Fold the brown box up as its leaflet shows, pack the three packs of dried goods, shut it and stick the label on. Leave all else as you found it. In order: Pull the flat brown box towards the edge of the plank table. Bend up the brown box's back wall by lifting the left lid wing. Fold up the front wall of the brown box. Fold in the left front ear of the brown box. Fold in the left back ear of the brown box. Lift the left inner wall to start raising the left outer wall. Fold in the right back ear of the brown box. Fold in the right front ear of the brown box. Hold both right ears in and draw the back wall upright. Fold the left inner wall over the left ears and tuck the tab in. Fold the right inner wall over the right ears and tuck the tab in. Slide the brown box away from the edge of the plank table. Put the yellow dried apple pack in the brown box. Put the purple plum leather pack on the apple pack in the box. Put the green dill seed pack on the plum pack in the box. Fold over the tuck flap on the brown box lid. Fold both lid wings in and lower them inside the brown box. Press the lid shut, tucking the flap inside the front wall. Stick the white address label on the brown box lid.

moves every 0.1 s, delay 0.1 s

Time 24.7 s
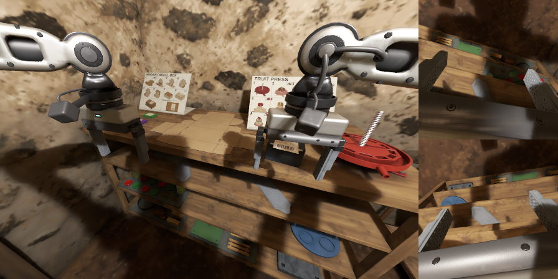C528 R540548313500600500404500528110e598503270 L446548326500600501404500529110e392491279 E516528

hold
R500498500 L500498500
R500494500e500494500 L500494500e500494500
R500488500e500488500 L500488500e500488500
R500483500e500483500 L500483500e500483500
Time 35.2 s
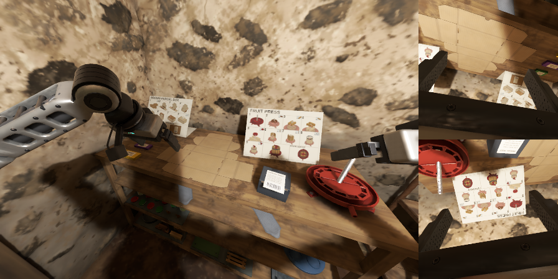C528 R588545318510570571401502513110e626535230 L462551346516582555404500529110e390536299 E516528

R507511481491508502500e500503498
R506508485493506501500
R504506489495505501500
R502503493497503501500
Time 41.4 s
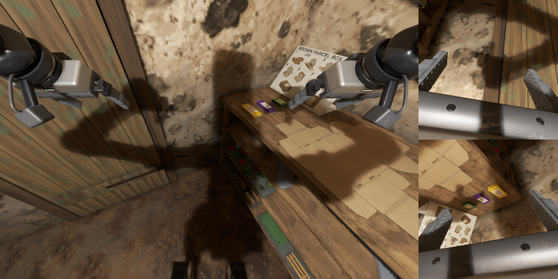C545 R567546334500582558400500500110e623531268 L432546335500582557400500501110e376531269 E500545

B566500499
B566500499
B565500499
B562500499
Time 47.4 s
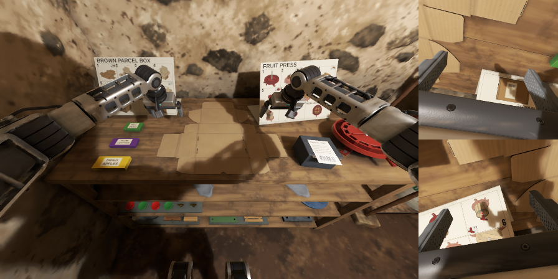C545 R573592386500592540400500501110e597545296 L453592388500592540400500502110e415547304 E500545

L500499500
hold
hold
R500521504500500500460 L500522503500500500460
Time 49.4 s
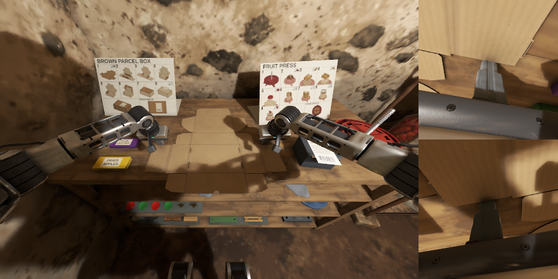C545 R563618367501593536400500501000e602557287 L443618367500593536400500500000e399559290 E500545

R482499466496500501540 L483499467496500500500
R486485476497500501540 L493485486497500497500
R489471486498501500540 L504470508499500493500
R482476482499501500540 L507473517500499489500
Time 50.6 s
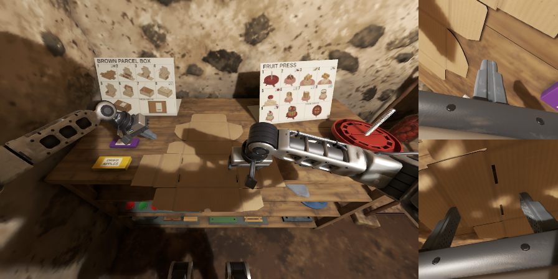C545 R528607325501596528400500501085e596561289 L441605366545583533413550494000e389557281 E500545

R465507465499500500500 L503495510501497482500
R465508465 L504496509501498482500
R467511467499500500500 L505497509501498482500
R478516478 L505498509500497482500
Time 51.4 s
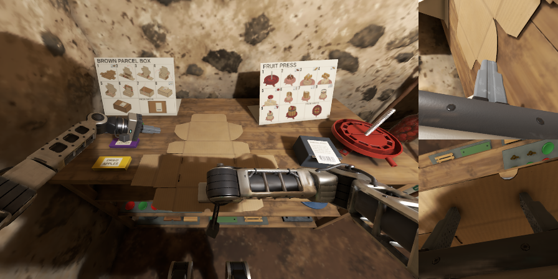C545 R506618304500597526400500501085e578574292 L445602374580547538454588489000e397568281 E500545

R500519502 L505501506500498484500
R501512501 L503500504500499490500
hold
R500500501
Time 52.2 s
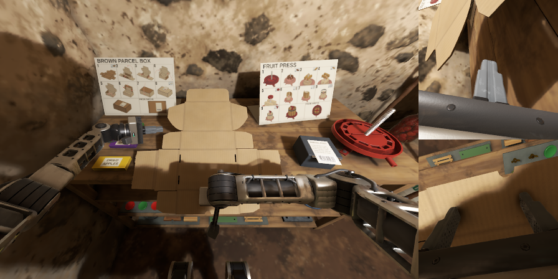C545 R506626305500597526400500501085e578576290 L447602376587528541475596488000e404573283 E500545

L537506501500508500500
L537506501500508500500
L536506500500508500500
R500499500 L534505501500507501500
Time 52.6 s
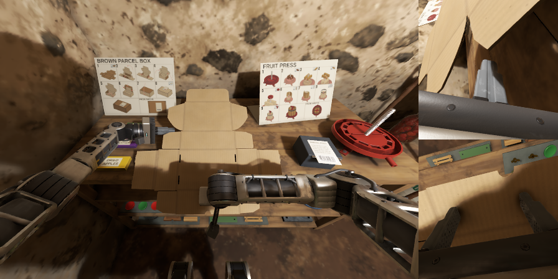C545 R506626305500597526400500501085e578576290 L462605376591527531474596491000e412573289 E500545

R501491497502500500500 L521503500500505500500
R502481497505500500500 L506501500500502500500
R502471508511500500500
R501465522515500500500e498485513
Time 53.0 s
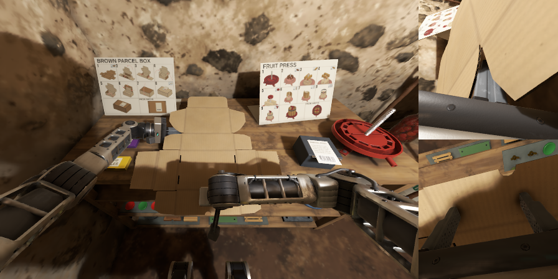C545 R507621304500596529400500501085e578575290 L472606376593527524473596493000e419572294 E500545

R500471537516500500500e499482514
R500480547517500499500e501484511 L500501500
R500493544517500499500e502491506
R500505535517500500500e502498501
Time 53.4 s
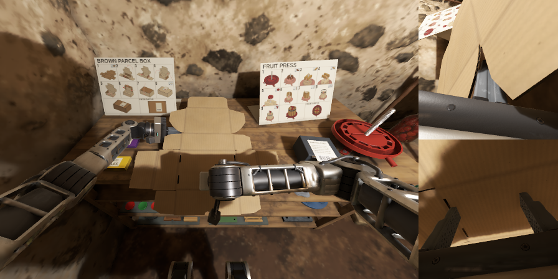C545 R507609319501586551400500501085e578569295 L471606376593528524473596493000e419572294 E500545

R500513526515499500500
R500517518511499500500
R500519509506500500500
R500519503503500500500 L500497499
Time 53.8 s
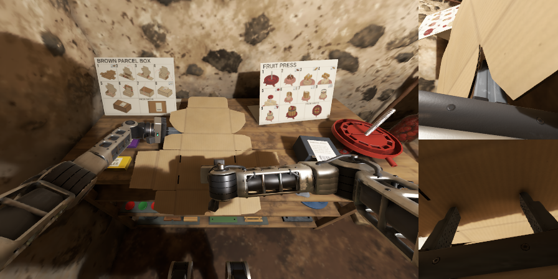C545 R507613331500573569400500500085e579569295 L471606376593528524473596493000e419572294 E500545

R500518501 L500485494500504500500e486495497
R500516501498500500500 L499472487500507500500e479495495
L499469479500508500500e476498488
L500473472500507499500e474501483
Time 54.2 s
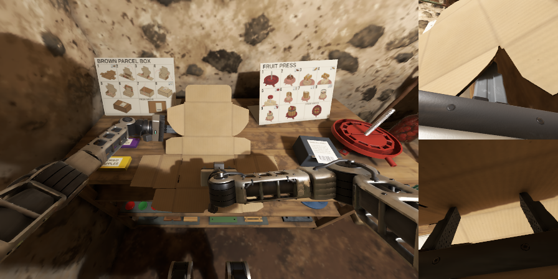C545 R507616333500569572400500500085e579571294 L471600373594528519473596495000e414571292 E500545

L501478468500506499500
R502511497 L501483466499506500500
L501489464500506500500
L501495462500506500500
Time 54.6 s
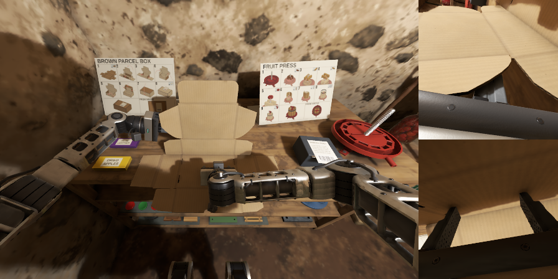C545 R507616333500569573400500500085e578571294 L471590360595528510472596497000e403571284 E500545

L501500461500506500500
L503504461500506500500
L503510462499505500500e485501477
L501514467499504500500e487500479
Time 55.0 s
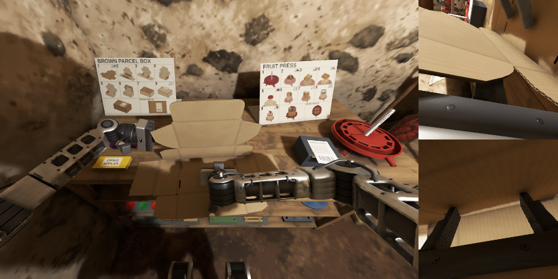C545 R507616333500569573400500500085e578571294 L471589343596527503473596500000e395573273 E500545

L500510481
L499504494
hold
hold
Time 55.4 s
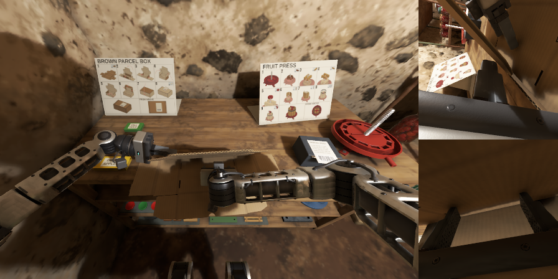C545 R507616333500569573400500500085e578571294 L471593333596527500473596500000e391573267 E500545

L492493519500495501500
R502511498496500500500 L483486537500490501500
R502512498489500500500 L474488539500489500500
R502513498483500499500 L467494533500490500500
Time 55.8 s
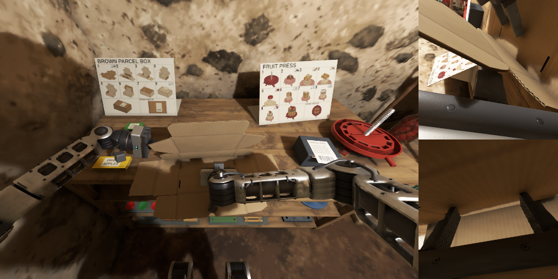C545 R507616333500569573400500500085e579571294 L468590341596528507472596498000e391572269 E500545

R502513499480501499500 L461500528500491500500
R502513499479501500500e499493506 L460504519500491500500
R502513498480501500500 L470506494499492500500
R502513498480501499500 L481507469499494500500e475491460
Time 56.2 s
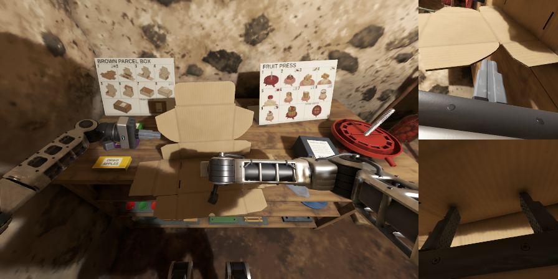C545 R507616333500584554400500500085e579568296 L452589353594528521473596494000e390570270 E500545

R502513498480500499500 L488507457500495500500e473486452
R502513498481501500500 L490508456500495500500e476482452
R502513498481501499500 L494509456500495500500e481479455
R502513498481500499500 L499509456500496499500e485477459
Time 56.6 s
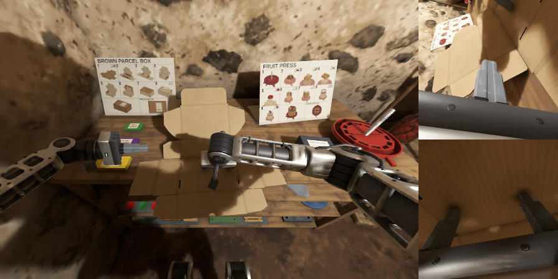C545 R507617334500595530400500500085e577565299 L445592336591528529473596492000e379564251 E500545

R502513498482500500500 L504510457500497499500e489479465
R502513498483500500500 L508511459500497499500e492481469
R502512497489500499500 L511511459500497499500e497487468
L512511458500497499500e506501460
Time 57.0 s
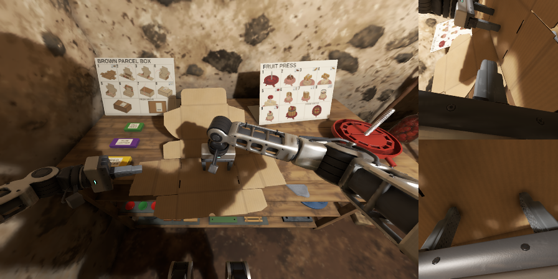C545 R507617334500600504400500500085e572563301 L446596317590527535475596491000e373554235 E500545

L511511456500497499500e515512450
R502511497499500500500 L511511455499497499500e523516444
L511511456499497499500e529514445
L511511457500497499500e528504450
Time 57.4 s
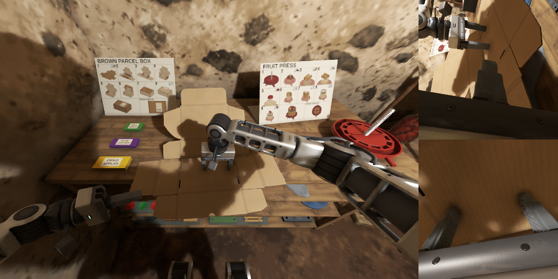C545 R507618334500600501400500500085e572563301 L451600297588525540477597490000e379558213 E500545

L517520468500497499500e523506468
L525532484500497498500e521521488
L528538495501497498500e522531498
L529539497501498499500
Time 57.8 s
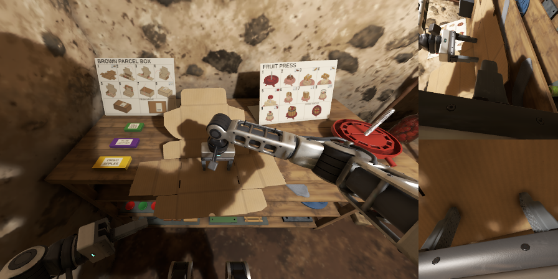C545 R507618334500600501400500500085e572563302 L458609284586523545480597489000e390563198 E500545

L528532503500498499500
L525521512500498499500
L522512520
L519506523499499501500
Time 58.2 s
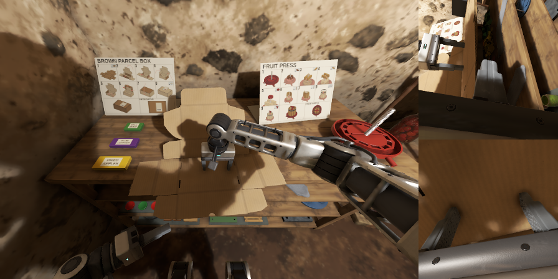C545 R507617334500600501400500500085e572563301 L470622285585520548482598490000e400576200 E500545

L512492518498501502500
L504477509498505503500
L500470506497508505500
L500469507496509508500
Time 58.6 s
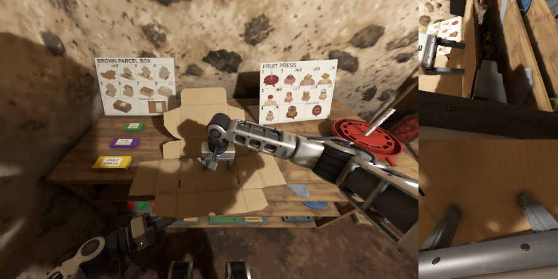C545 R507617334500600501400500500085e572563301 L476619292586523546479597489000e396578209 E500545

L501470512496508510500
L502473516495507511500
L502479520494504512500
L502486525494500512500e498498531
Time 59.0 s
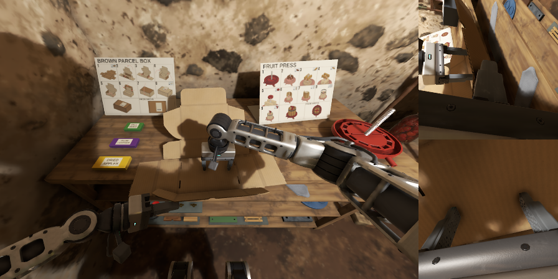C545 R507617334500600501400500500085e572563301 L476607297586539533464592487000e378564232 E500545

L503491528495498512500e510518521
L505496531495496513500e518528524
L506501533494495513500
L508508533494496512500
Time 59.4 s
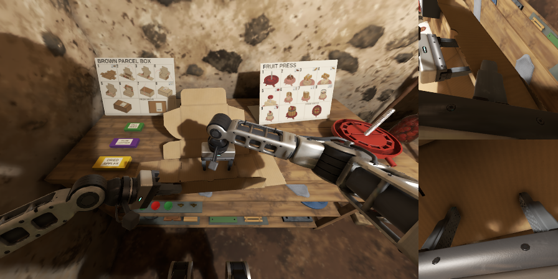C545 R507618334500600501400500500085e572563302 L478602307576558530446582479000e381568245 E500545

L507511528496499510500
L504508517
hold
L501502502500499500500
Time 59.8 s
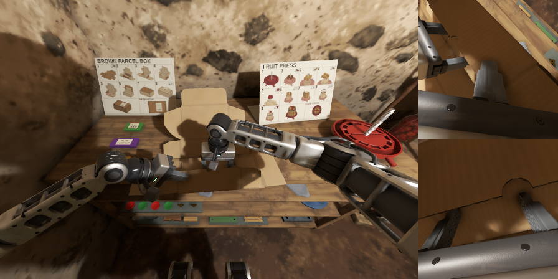C545 R507618334500600501400500500085e572563301 L480605317566569528436572473000e389576256 E500545

hold
hold
L499495483500502499500
L496490464500506498500
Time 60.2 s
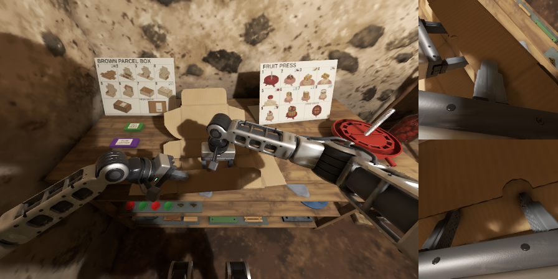C545 R507618334500600501400500500085e572563302 L480605317566570529436572473000e389577256 E500545

L487498457500509497500
L478506460500512496500
L470510466500514497500
L464509474500513498500
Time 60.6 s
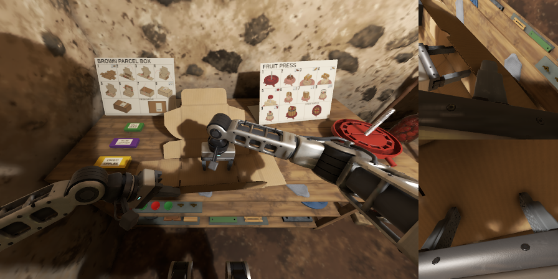C545 R507618334500600501400500500085e572563301 L474603301572567520436575482000e378564245 E500545

L458507487499511501500
L459505498499509504500
L482507502499507504500
L506508506
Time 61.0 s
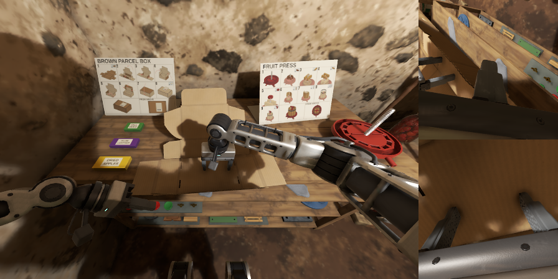C545 R507618334500600501400500500085e572563301 L457606294573568508432573493000e370542242 E500545

L509500521500502501500
L502492535
L503493542
L510497542
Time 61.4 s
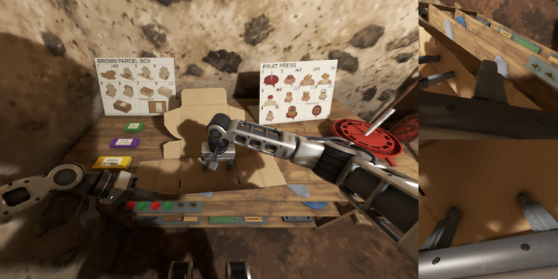C545 R507618334500600501400500500085e572563301 L458606302572570505431572496000e374554245 E500545

L521501536
L531504528
L538506513
L540507499
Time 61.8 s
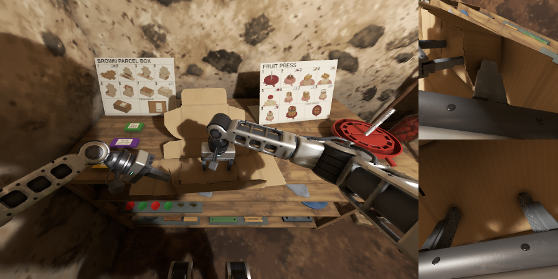C545 R507618334500600501400500500085e572563301 L467606317572570504431572496000e384569258 E500545

L536509484
L530511477
L517508483
L503500496
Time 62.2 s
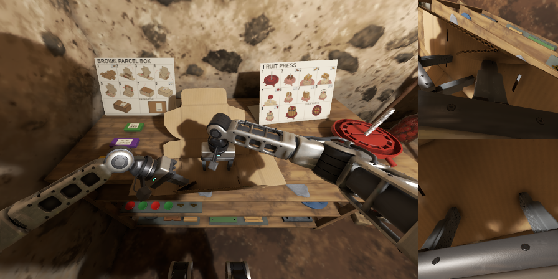C545 R507618334500600501400500500085e572563301 L483610312572570505430572496000e391576261 E500545

L489485511
L479469521
L478458518500500498500
L481457513500500497500
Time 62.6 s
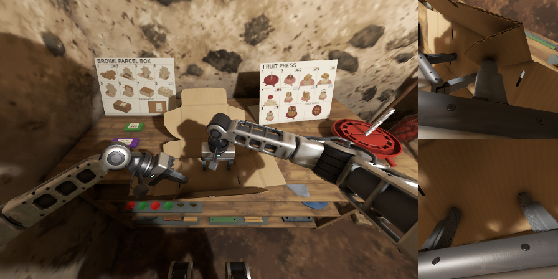C545 R507618334500600501400500500085e572563301 L479603315572570505431572496000e389573262 E500545

L475473520500500497500
L467494529500500497500
L463507534
L463512536500500499500
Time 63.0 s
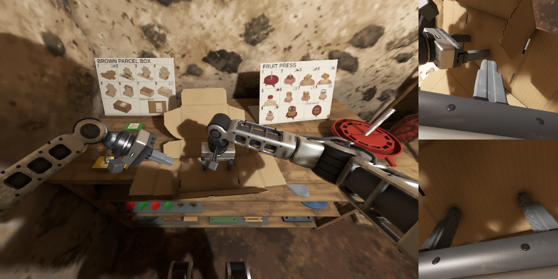C545 R507618334500600501400500500085e572563301 L468591324575566505434575496000e385567264 E500545

L464514536500500499500
L465515536500500499500
L470518538
L477524539500499502500
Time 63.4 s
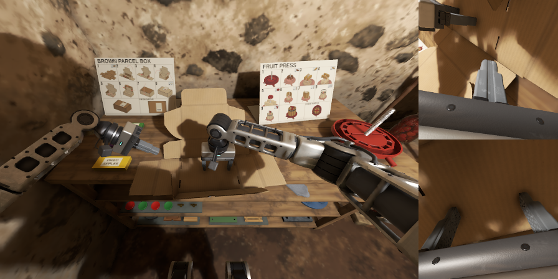C545 R507618334500600501400500500085e572563301 L452597340576565505435576496000e388568269 E500545

L489531539500499504500
L502534537500500505500
L519529528499500504500
L530519514500499503500
